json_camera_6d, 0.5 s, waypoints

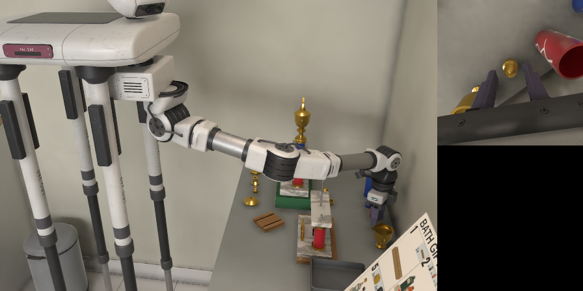R 515 240 1344, 4 90 43, 65 -35 67, 40. Base. Camera 856, -3 -90 -44
{"arm": {"position": [0.515, 0.240, 1.344], "rotation": [-0.758, -0.260, 0.599, 0.652, -0.350, 0.673], "gripper": 0.040}, "base": [0.000, 0.000, 0.000]}

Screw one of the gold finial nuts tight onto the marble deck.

{"arm": {"position": [0.516, 0.258, 1.353], "rotation": [-0.758, -0.259, 0.598, 0.651, -0.351, 0.673], "gripper": 0.040}, "base": [0.000, 0.000, 0.000]}
